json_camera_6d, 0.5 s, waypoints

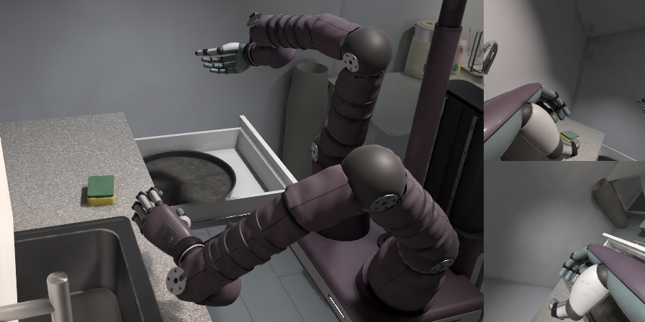R -106 -296 1635, -98 2 21, 21 -6 98, 43, tips 15 12 140, 21 70 141, 4 70 141, -12 71 136, -27 75 121. L -154 91 1234, -15 -24 96, 76 60 27, 42, tips 15 -12 140, 21 -70 141, 4 -70 141, -12 -71 136, -28 -74 121. Camera 1000, 6 -87 -50
{"right": {"position": [-0.106, -0.296, 1.635], "rotation": [-0.036, -0.998, -0.056, 0.207, -0.062, 0.976], "gripper": 0.043, "thumb": [0.015, 0.012, 0.140], "index": [0.021, 0.070, 0.141], "middle": [0.004, 0.070, 0.141], "ring": [-0.012, 0.071, 0.136], "little": [-0.027, 0.075, 0.121]}, "left": {"position": [-0.154, 0.091, 1.234], "rotation": [0.635, -0.767, -0.093, 0.758, 0.596, 0.266], "gripper": 0.042, "thumb": [0.015, -0.012, 0.140], "index": [0.021, -0.070, 0.141], "middle": [0.004, -0.070, 0.141], "ring": [-0.012, -0.071, 0.136], "little": [-0.028, -0.074, 0.121]}}

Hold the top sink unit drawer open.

{"right": {"position": [-0.012, -0.259, 1.744], "rotation": [-0.022, -0.984, 0.179, 0.361, 0.159, 0.919], "gripper": 0.025, "thumb": [0.015, 0.027, 0.138], "index": [0.021, 0.062, 0.139], "middle": [0.004, 0.065, 0.140], "ring": [-0.012, 0.069, 0.136], "little": [-0.027, 0.071, 0.121]}, "left": {"position": [-0.157, 0.055, 1.374], "rotation": [0.837, -0.544, 0.066, 0.543, 0.839, 0.023], "gripper": 0.025, "thumb": [0.015, -0.027, 0.138], "index": [0.021, -0.062, 0.139], "middle": [0.004, -0.065, 0.140], "ring": [-0.013, -0.069, 0.136], "little": [-0.028, -0.072, 0.121]}}
